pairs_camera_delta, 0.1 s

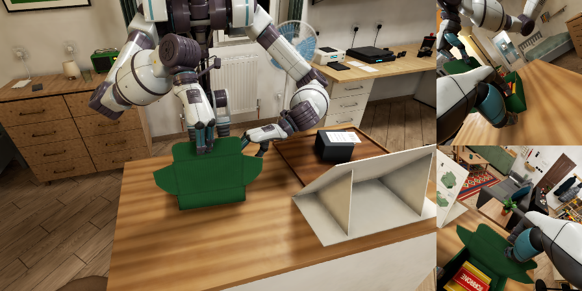R -39 1 669, 4 80 60, 26 57 -78, 0, tips 22 49 153, 29 67 155, 6 65 153. L 103 52 892, -35 82 44, 90 16 41, 50, tips 21 -23 153, 29 -93 155, 6 -93 154. Base. Camera 640, -5 -82 -57

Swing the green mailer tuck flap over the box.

R: position x=+0 y=+0 z=+0 rotation rx=-0.7 ry=-0.1 rz=-0.4 thumb thumb_x=+2 thumb_y=+28 thumb_z=-12 index index_x=+0 index_y=-22 index_z=-10 middle middle_x=+1 middle_y=-6 middle_z=-3 | L: position x=+0 y=+4 z=+4 rotation rx=+0.6 ry=+0.5 rz=-0.6 grip=-2 thumb thumb_x=+0 thumb_y=+0 thumb_z=+0 index index_x=+0 index_y=+0 index_z=+0 middle middle_x=+0 middle_y=+4 middle_z=+0 | base forward=+0 left=+0 turn_left=+0.0
